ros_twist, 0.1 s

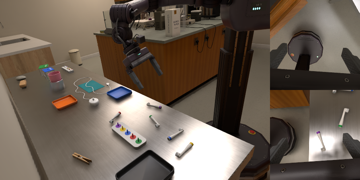R 418 -536 129, 27 48 -84, 76 -64 -12, 110. L 503 -99 296, 0 0 -100, 0 -100 0, 110. Camera 1079 -501 417, -88 -14 -45, -10 99 -11

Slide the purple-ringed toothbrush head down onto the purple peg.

right_twist: {linear: {x: 0.045, y: 0.036, z: -0.023}, angular: {x: -0.03, y: -0.14, z: 0.36}}
right_gripper: {position: 0.110}
left_twist: {linear: {x: 0.000, y: 0.000, z: 0.000}, angular: {x: 0.00, y: 0.00, z: 0.00}}
left_gripper: {position: 0.110}
